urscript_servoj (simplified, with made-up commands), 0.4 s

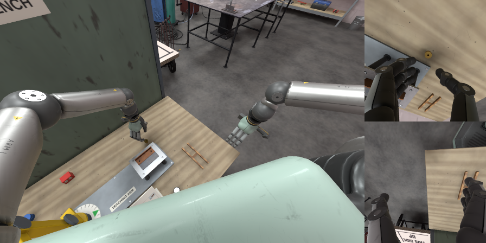R joints 100 84 -125 126 -65 -22 8, 376 -421 215, 15 -8 -99, -48 87 -14, 126, tips 0 -86 138, 23 85 140, 0 85 140, -23 84 140. L joints 84 10 -126 65 -55 15 -68, 570 104 115, -9 -2 -100, 78 -62 -6, 42, tips 0 31 145, 23 -28 146, 0 -28 146, -23 -27 146. Torso joints 932. Base. Camera 124 -23 834, 54 -16 -83, -28 -96 0
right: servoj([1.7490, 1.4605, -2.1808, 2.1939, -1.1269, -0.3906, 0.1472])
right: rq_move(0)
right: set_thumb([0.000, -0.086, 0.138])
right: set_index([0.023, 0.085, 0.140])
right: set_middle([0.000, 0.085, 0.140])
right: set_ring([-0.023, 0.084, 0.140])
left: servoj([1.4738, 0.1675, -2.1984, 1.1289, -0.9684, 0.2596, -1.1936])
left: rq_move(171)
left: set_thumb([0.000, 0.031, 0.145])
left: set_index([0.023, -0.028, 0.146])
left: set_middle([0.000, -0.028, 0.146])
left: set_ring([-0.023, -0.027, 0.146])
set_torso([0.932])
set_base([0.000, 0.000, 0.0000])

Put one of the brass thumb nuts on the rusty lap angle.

right: servoj([1.7475, 1.4596, -2.1819, 2.1928, -1.1242, -0.3915, 0.1465])
right: set_thumb([0.000, -0.087, 0.138])
right: set_ring([-0.023, 0.085, 0.140])
left: servoj([1.4318, 0.1607, -2.2201, 1.1176, -0.9059, 0.1902, -1.3890])
left: rq_move(169)
left: set_index([0.023, -0.029, 0.146])
left: set_middle([0.000, -0.030, 0.146])
left: set_ring([-0.023, -0.029, 0.147])
set_base([0.000, 0.000, 0.0001])
